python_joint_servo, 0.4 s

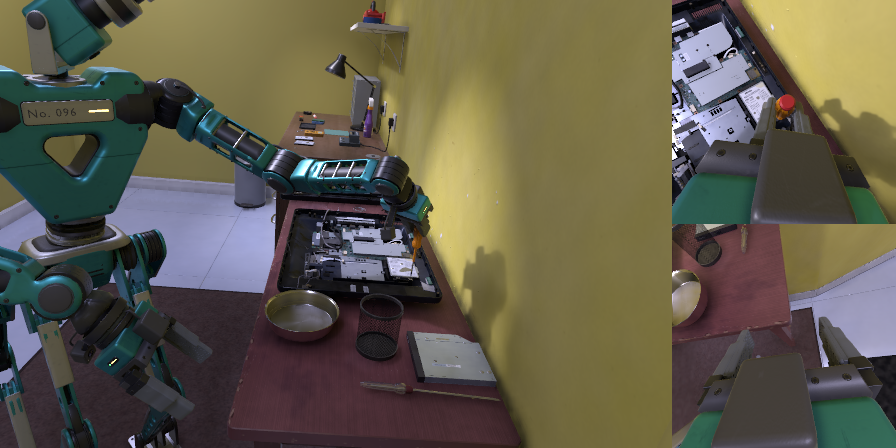R joints 83 30 -110 86 -111 20 -154, 582 -27 85, 48 57 -67, 72 -69 -6, 94. L joints 56 34 -24 57 -6 -102 80, 549 559 167, -5 71 -71, 100 7 0, 24. Torso joints 133. Camera 1057 -265 549, -63 68 -38, 71 70 8
right.servo_j([1.454, 0.524, -1.912, 1.494, -1.945, 0.349, -2.686])
right.gripper.move(0.094)
left.servo_j([0.970, 0.596, -0.412, 0.987, -0.109, -1.783, 1.401])
left.gripper.move(0.024)
torso.move(0.133)

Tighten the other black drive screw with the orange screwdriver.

right.servo_j([1.454, 0.524, -1.912, 1.493, -1.944, 0.349, -2.687])
left.servo_j([0.967, 0.594, -0.411, 0.983, -0.110, -1.779, 1.405])
left.gripper.move(0.000)
